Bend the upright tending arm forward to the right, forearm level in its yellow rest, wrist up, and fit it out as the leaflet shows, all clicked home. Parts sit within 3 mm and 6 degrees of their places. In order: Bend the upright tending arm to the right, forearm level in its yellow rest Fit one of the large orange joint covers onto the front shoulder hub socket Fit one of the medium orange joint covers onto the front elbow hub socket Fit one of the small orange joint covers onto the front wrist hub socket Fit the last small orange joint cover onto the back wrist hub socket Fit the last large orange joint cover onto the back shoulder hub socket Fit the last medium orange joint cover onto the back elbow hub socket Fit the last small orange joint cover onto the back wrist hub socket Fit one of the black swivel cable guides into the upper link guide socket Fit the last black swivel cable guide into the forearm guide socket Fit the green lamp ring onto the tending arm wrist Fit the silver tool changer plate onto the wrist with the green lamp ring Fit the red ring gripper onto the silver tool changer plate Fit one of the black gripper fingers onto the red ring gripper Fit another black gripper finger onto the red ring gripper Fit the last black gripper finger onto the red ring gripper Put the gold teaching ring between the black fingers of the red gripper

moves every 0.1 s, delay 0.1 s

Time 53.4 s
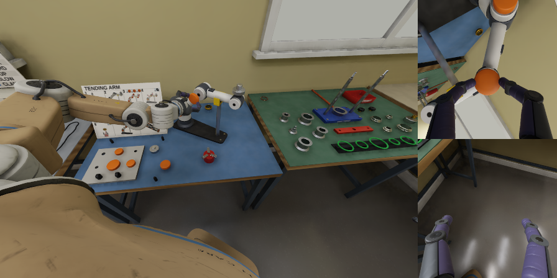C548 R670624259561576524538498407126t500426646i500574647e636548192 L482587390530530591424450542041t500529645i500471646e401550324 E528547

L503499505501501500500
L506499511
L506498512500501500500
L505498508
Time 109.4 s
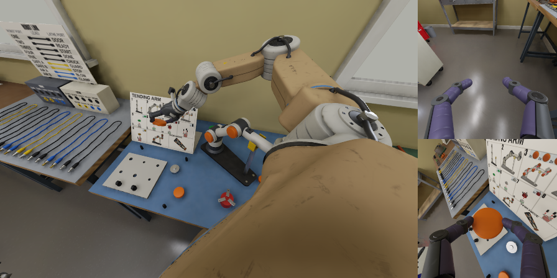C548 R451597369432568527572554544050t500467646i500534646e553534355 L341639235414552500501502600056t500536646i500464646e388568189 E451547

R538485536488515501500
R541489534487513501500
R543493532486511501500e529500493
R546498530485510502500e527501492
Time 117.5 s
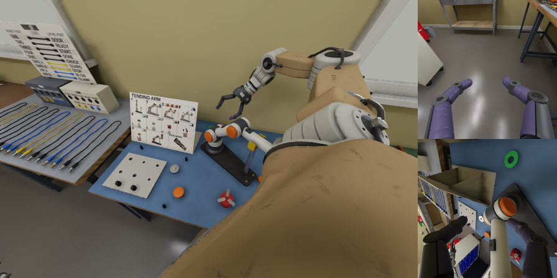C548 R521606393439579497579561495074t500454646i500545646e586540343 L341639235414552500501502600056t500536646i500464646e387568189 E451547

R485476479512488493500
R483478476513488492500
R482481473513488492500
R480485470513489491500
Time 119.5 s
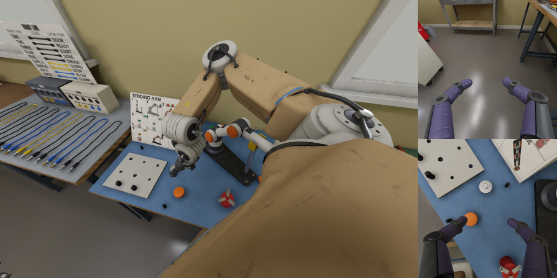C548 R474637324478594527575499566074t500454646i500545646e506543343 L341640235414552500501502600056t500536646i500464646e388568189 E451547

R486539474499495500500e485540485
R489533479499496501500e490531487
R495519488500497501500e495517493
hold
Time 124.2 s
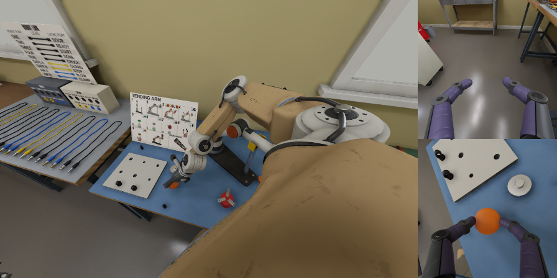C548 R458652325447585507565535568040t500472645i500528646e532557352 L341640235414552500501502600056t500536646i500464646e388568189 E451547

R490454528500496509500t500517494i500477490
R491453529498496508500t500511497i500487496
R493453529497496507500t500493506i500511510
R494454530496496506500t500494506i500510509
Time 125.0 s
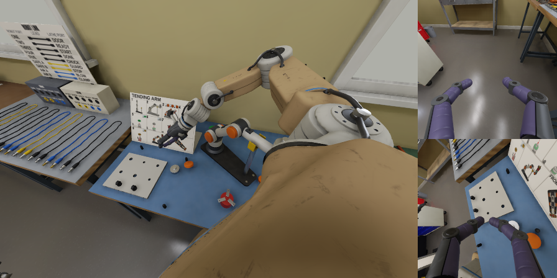C548 R452613351431572491548554569004t500488646i500509647e553539355 L341640235414552500501502600056t500536646i500464646e388568189 E451547

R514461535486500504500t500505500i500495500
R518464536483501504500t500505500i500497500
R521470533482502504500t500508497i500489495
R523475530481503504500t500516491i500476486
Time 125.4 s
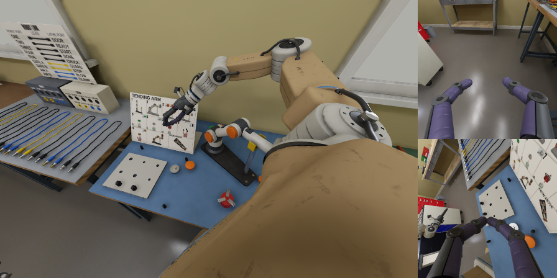C548 R458597366427564477545571555000t500493647i500506647e559535354 L341639235414552500501502600056t500536646i500464646e388568189 E451547

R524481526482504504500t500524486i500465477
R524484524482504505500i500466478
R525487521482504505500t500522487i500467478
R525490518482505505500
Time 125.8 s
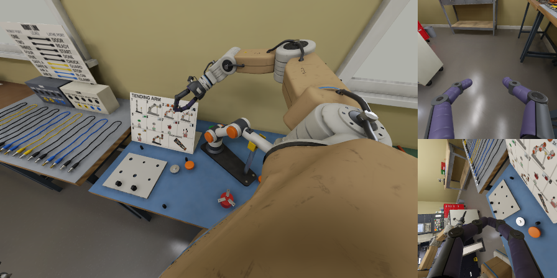C548 R468589378421551466542585531000t500495645i500505646e560538354 L341639235414552500501502600056t500536646i500464646e388568189 E451547

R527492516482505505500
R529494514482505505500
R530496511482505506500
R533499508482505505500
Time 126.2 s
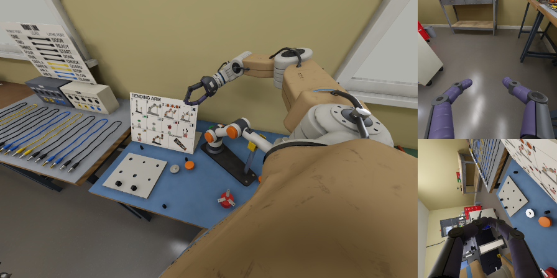C549 R480586385415535460537593504000t500495645i500505646e562544353 L341639235414552500501502600056t500536646i500464646e388568189 E451547

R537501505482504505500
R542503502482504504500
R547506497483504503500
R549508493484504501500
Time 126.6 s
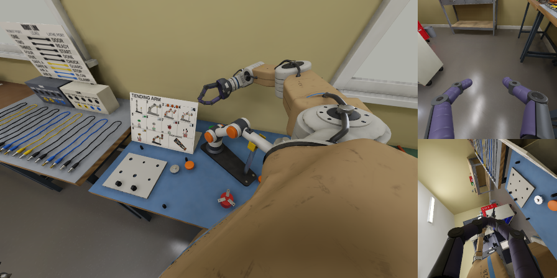C549 R497587388411519459530592476000t500495645i500505646e567551351 L341639235414552500501502600056t500536646i500464646e388568189 E451547

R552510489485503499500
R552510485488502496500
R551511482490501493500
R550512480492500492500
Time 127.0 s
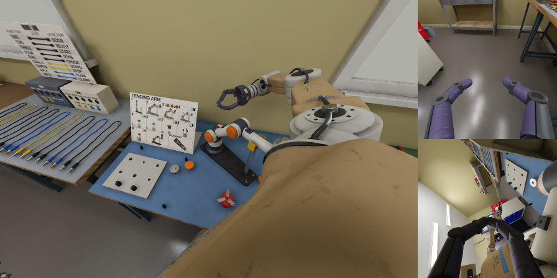C549 R519592384409514461532584457000t500495645i500505646e577552347 L341639235414552500501502600056t500536646i500464646e387568189 E451547

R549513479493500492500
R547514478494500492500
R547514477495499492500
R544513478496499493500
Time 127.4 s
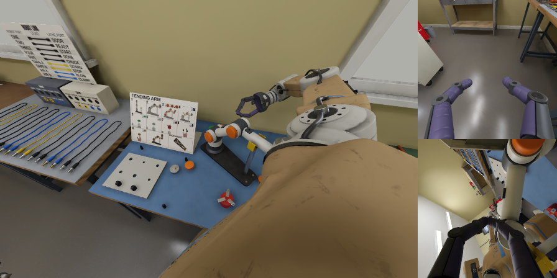C548 R540598376411520460540575448000t500495645i500505646e585550343 L341639235414552500501502600056t500536646i500464646e387568189 E451547

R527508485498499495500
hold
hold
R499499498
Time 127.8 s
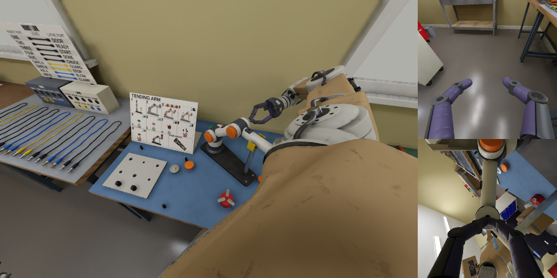C548 R550601372412524459545571446000t500495645i500505646e586550342 L340639235414552500501502600056t500536646i500464646e387568189 E451547

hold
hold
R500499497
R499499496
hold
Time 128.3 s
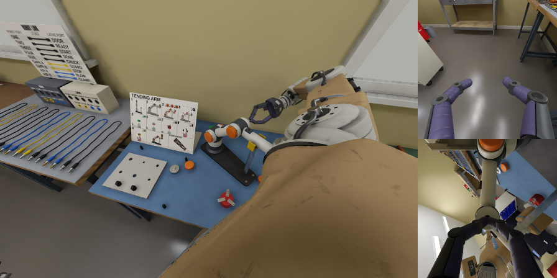C548 R550602372412524459545571446000t500495645i500505646e587550342 L341639235414552500501502600056t500536646i500464646e387568189 E451547

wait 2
Rt500518489i500471481
Rt500499497i500493494
Rt500478501i500523500
Rt500465501i500530501
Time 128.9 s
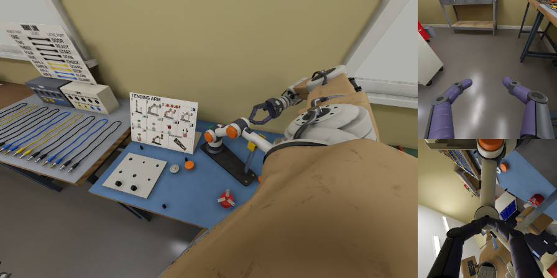C548 R549602371412524459545571446000t500490644i500505644e587549342 L341639235414552500501502600056t500536646i500464646e387568189 E451547

Ri500535502
hold
hold
hold
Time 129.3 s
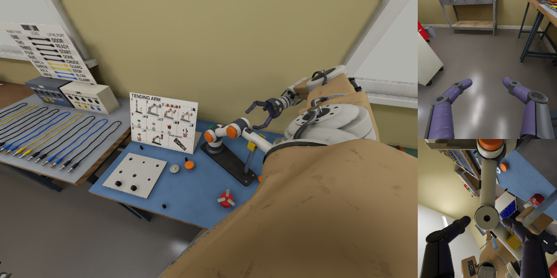C548 R549602371412524459545571446063t500459646i500539647e587549342 L341639235414552500501502600056t500536646i500464646e387568189 E451547

hold
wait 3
R501493497
R503483494499499500500
R502473487498499499500
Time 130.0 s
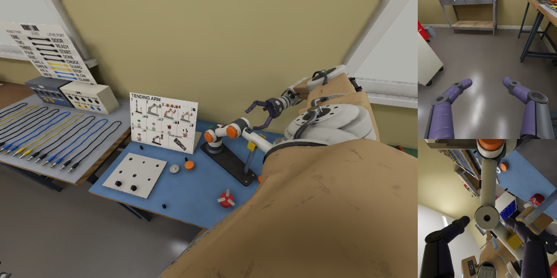C549 R550600371412524458545571446065t500459646i500540646e589547341 L341639235414552500501502600056t500536646i500464646e387568189 E451547

R497465476496499498500
R488463469494500496500
R477466466493502493500
R466472467493504492500
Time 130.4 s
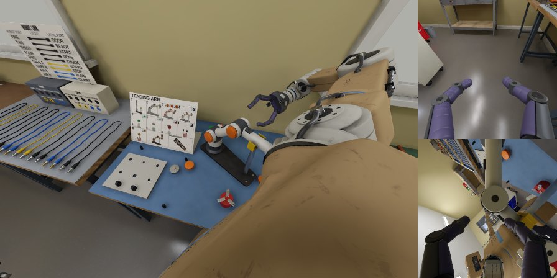C548 R546586361414525456549565442065t500459646i500540646e601532329 L340639235414552500501502600056t500536646i500464646e387568189 E451547

R459478470494506491500e521493469
R455483474494506490500
R453487478494506491500
R450490481495506491500
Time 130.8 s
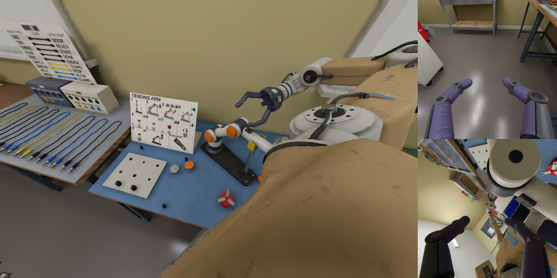C548 R529579350415533460552552432065t500459646i500540646e608531320 L340639236414552500501502600056t500536646i500464646e387568190 E451547

R448491482495505492500
R448493483495505492500
R448495484496505492500
R448497485498504491500
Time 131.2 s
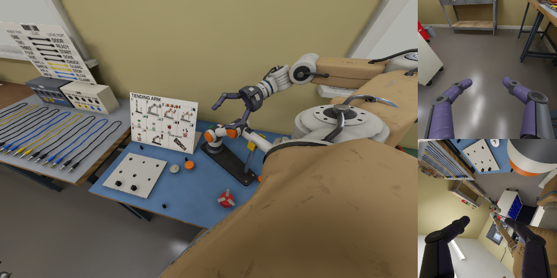C548 R507576343417541463553540425065t500459646i500540646e605536325 L341639236414552500501502600056t500536646i500464646e387568189 E451547

R447501486499502491500
R447506488502501490500
R448512491505498489500
R453517493508495488500
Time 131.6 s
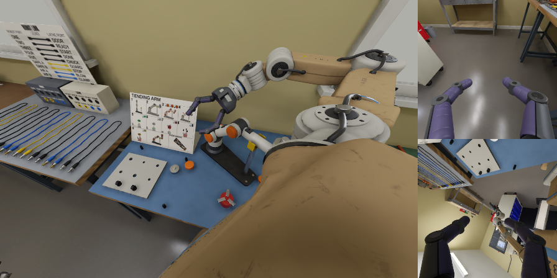C548 R485579338423553465557532424065t500459646i500540646e589540341 L341639236414552500501502600056t500536646i500464646e387568189 E451547

R460522496511493489500
R469524498513492490500
R477525500514491490500e450501519
R483526501514490491500
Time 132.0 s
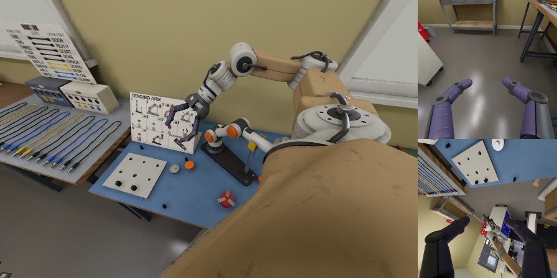C548 R470590337436569466570533437065t500459646i500540646e567543352 L341639235414552500501502600056t500536646i500464646e388568189 E451547

R487526503514490492500
R491527503514490492500
R494526503514489492500
R497526503514489493500
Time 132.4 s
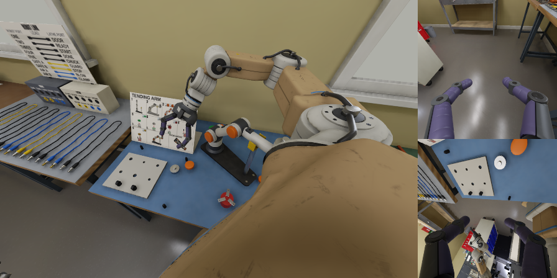C548 R465602339450582472583535456065t500459646i500540646e552544355 L341639235414552500501502600056t500536646i500464646e388568189 E451547

R499526504514489494500
R501525504514489494500
R502526504514488494500
R504526504513488494500
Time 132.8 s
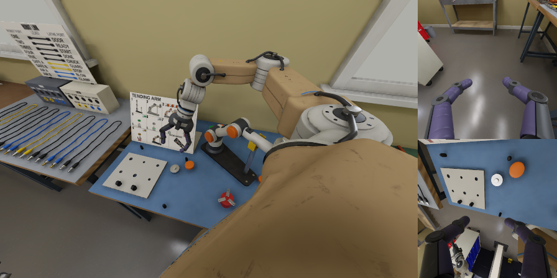C548 R464614341463591482592533478065t500459646i500540646e543545355 L341639235414552500501502600056t500536646i500464646e388568189 E451547

R505526504513488494500
R506526504514488495500
R506525504514488495500
R507525504514488495500
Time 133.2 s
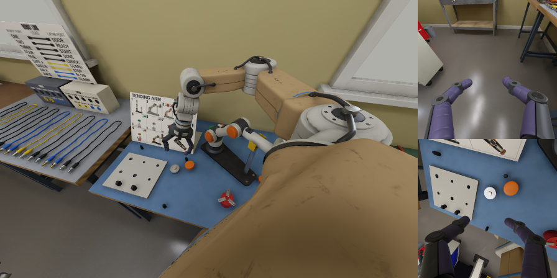C548 R467626344473596494596528501065t500459646i500540646e537548354 L341639235414552500501502600056t500536646i500464646e388568189 E451547

R509526504514488495500
R509525504513488496500e489507497
R509524504513487496500
R510523504513488496500
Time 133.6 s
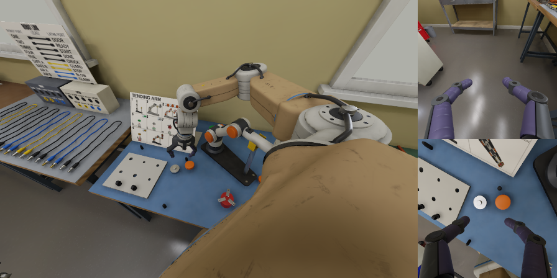C548 R470638347479597509595518524065t500459646i500540646e533552353 L341640235414552500501502600056t500536646i500464646e388568189 E451547

R510524504513488496500
R511525504513487496500
R512526504513487496500
R510520503511490497500
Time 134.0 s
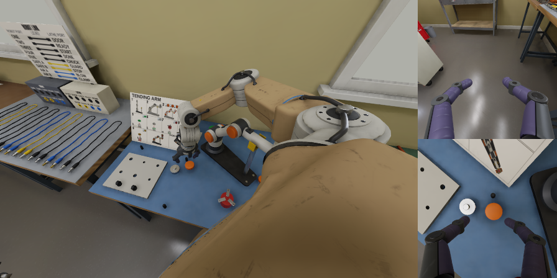C548 R474649349483596523589505545065t500459646i500540646e530557352 L341640235414552500501502600056t500536646i500464646e388568189 E451547

R506509501506495499500
hold
hold
hold
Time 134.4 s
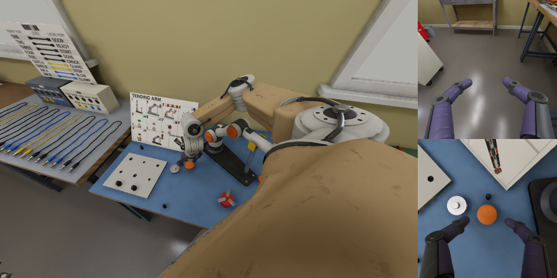C548 R476653350482594529586500551065t500459646i500540646e530559351 L341640235414552500501502600056t500536646i500464646e388568189 E451547

hold
hold
R500498501
hold
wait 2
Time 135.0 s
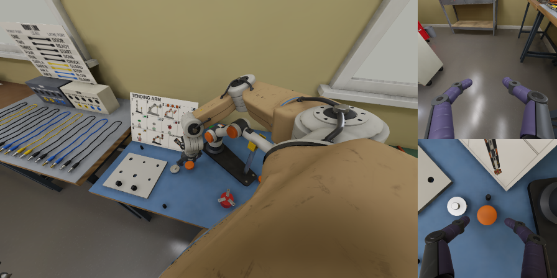C548 R476653351482594529586500551065t500459646i500540646e530559351 L341640235414552500501502600056t500536646i500464646e388568189 E451547

R499508500
R497516501
R497518502
R499517502
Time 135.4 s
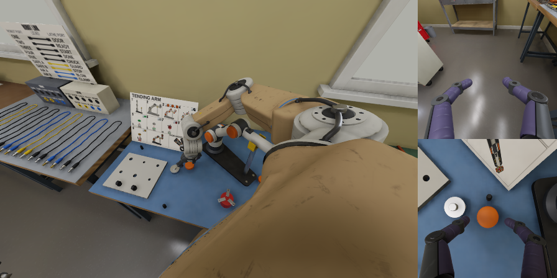C548 R475659351483594529586500551065t500459646i500540646e529562350 L341640235414552500501502600056t500536646i500464646e388568189 E451547

R500514501
R500509500
hold
hold
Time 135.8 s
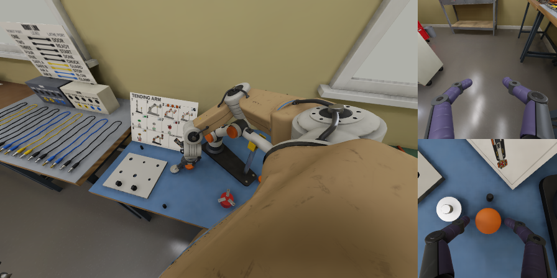C548 R475664352483594529586500551065t500459646i500540646e528565349 L341640235414552500501502600056t500536646i500464646e388568189 E451547

hold
R501499499t500505500i500495500
R501500499501500500500
Rt500505500
Rt500505500i500495500
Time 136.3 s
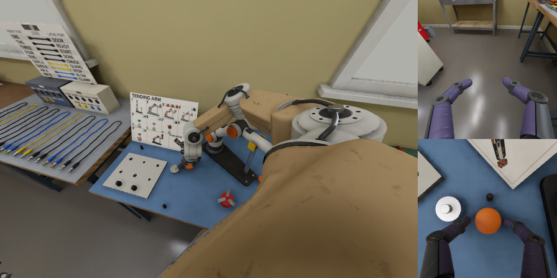C548 R475664352483594530586500551057t500463646i500537646e528565349 L341640235414552500501502600056t500536646i500464646e388568189 E451547

R501498500t500505500i500495500
Rt500505500i500495500
Rt500505500i500495500
Rt500505500i500495500
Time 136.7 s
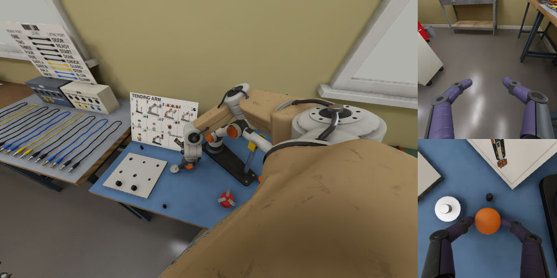C548 R475664352483594530586500551047t500468646i500532646e528565349 L341640235414552500501502600056t500536646i500464646e388568189 E451547

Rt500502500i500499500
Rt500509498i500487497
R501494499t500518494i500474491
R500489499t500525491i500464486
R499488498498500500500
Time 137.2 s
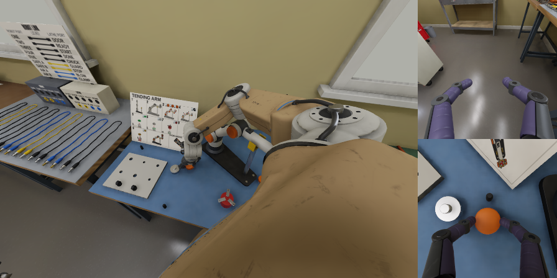C548 R475663352482594530586500551042t500471646i500529646e529564349 L341640235414552500501502600056t500536646i500464646e388568189 E451547

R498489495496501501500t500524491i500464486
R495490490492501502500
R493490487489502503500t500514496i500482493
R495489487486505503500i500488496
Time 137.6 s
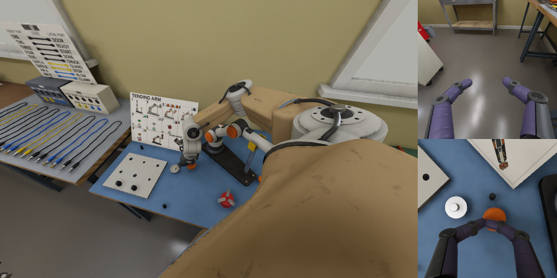C548 R473659349481596522587506549000t500491639i500502637e530562351 L341640235414552500501502600056t500536646i500464646e388568189 E451547

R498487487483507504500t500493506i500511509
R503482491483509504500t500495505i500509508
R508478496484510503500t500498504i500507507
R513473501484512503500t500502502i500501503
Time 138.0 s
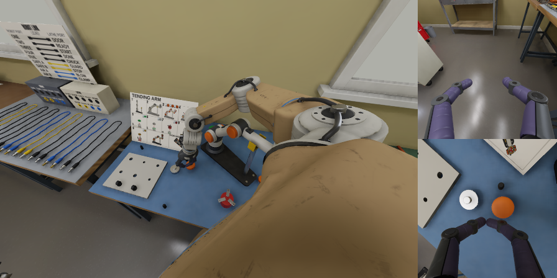C548 R473653344477597502591521536006t500487645i500510645e537558353 L341640235414552500501502600056t500536646i500464646e388568189 E451547

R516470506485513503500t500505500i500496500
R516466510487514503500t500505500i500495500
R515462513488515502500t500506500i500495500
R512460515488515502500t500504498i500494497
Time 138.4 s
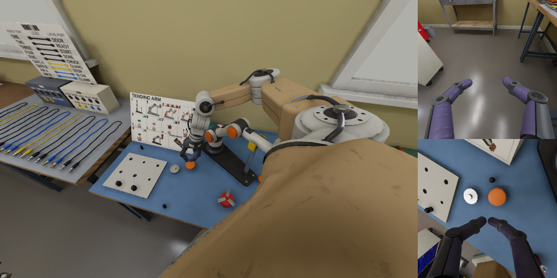C548 R479639347471595488595530512000t500492646i500507647e551552354 L341640235414552500501502600056t500536646i500464646e388568189 E451547

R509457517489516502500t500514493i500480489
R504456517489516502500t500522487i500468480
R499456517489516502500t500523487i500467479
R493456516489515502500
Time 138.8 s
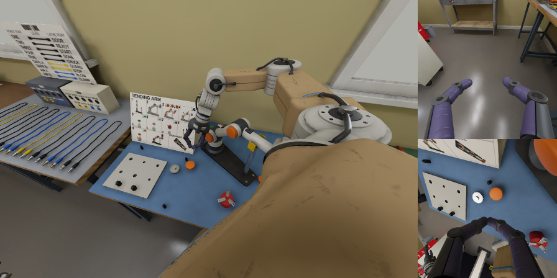C548 R481621354464591480593533484000t500495645i500505646e558545354 L341640235414552500501502600056t500536646i500464646e388568189 E451547

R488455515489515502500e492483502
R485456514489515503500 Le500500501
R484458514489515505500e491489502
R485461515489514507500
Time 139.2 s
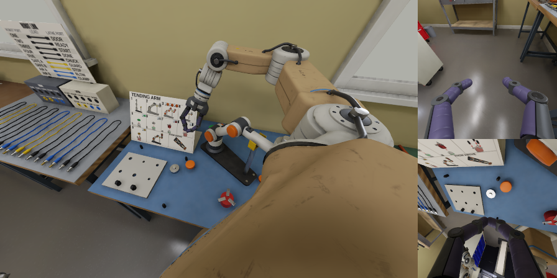C548 R476602361455585474585532458000t500495645i500505646e556538355 L341639235414552500501502600056t500536646i500464646e388568189 E451547

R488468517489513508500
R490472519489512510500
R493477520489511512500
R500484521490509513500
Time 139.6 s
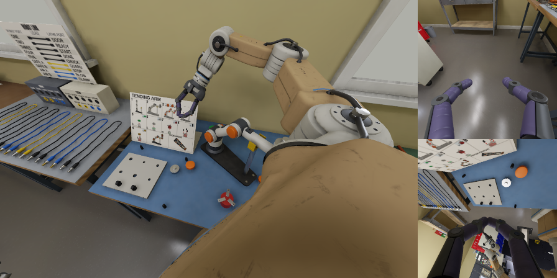C548 R470589369439574471571533438000t500495645i500505646e555538355 L341639235414552500501502600056t500536646i500464646e388568189 E451547

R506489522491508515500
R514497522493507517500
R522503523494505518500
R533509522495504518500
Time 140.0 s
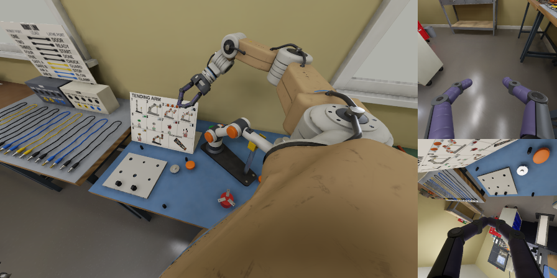C548 R473586380422554470555539426000t500495645i500505646e562544353 L341639235414552500501502600056t500536646i500464646e388568189 E451547

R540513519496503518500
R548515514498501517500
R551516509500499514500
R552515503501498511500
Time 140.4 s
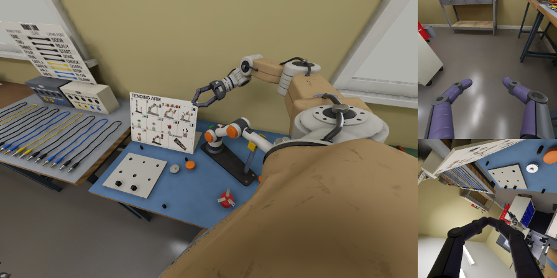C549 R491591388410532470543547423000t500495645i500505646e569550351 L341639235414552500501502600056t500536646i500464646e388568189 E451547

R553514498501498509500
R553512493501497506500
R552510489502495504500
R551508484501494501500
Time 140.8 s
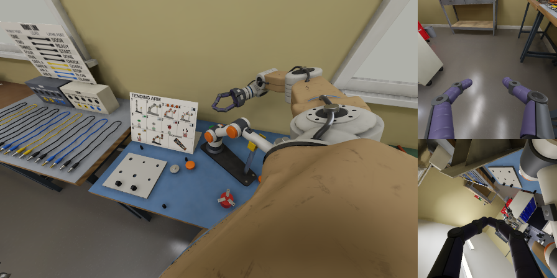C549 R513597387408522467540553425000t500495645i500505646e573553349 L341639235414552500501502600056t500536646i500464646e387568189 E451547

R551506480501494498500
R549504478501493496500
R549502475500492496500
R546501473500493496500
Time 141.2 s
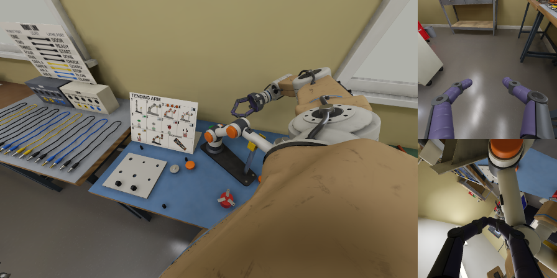C548 R536600380412525459548553430000t500495645i500505646e581551345 L341639235414552500501502600056t500536646i500464646e387568189 E451547

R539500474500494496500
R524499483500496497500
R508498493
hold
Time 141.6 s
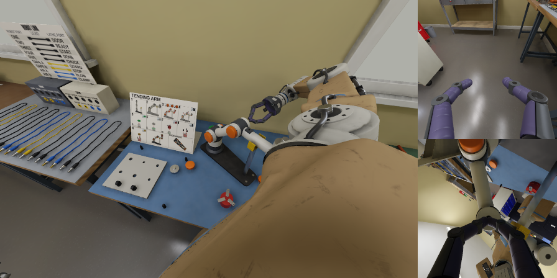C548 R549601372417529453555551434000t500495645i500505646e587548342 L340639235414552500501502600056t500536646i500464646e387568189 E451547

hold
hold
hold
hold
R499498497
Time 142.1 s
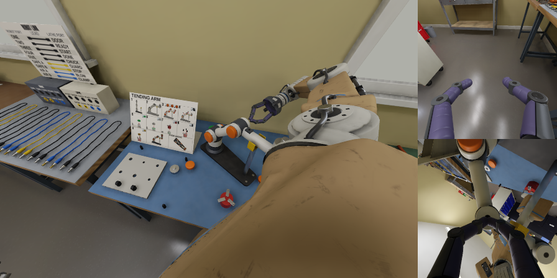C548 R549601372417529453555551434000t500495645i500505646e587548342 L341639235414552500501502600056t500536646i500464646e387568189 E451547

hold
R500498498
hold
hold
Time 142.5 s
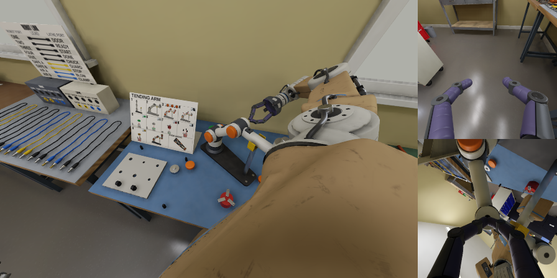C548 R549601372417529453555551434000t500495645i500505646e587548342 L341639235414552500501502600056t500536646i500464646e387568189 E451547

Rt500517490i500473483
Rt500497498i500496495
Rt500474501i500525501
Rt500468501i500535501
Rt500473502i500534503
Rt500484500i500521500
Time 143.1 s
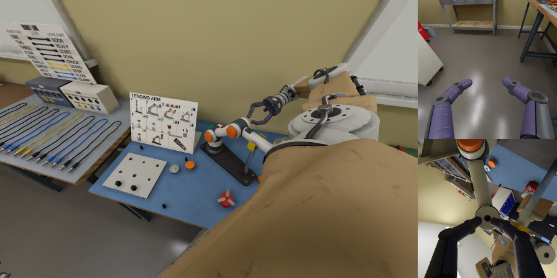C548 R549601372417529453555551434041t500469646i500527647e587548342 L341639235414552500501502600056t500536646i500464646e387568189 E451547

hold
hold
Ri500501500
hold
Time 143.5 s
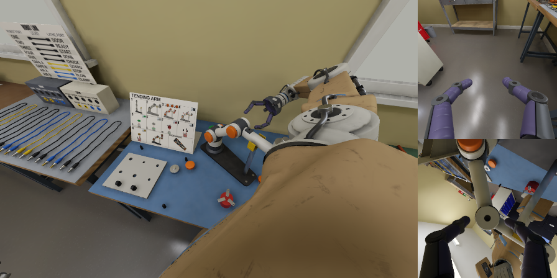C548 R549601372417529453555551434065t500459646i500541647e587548342 L341639235414552500501502600056t500536646i500464646e387568189 E451547

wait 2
R499492501500501500500
R497483507499503501500
R489476515497507503500
R477474524495511504500
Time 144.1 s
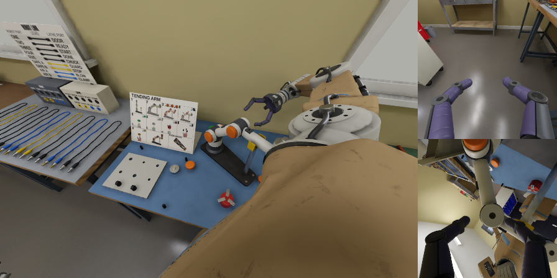C548 R547595376414527457551550430065t500459646i500541647e587547342 L341639235414552500501502600056t500536646i500464646e387568189 E451547

R465479528493512503500
R457485527492512502500e477504513
R452492523491510501500e472506515
R449499519491507498500e470508514
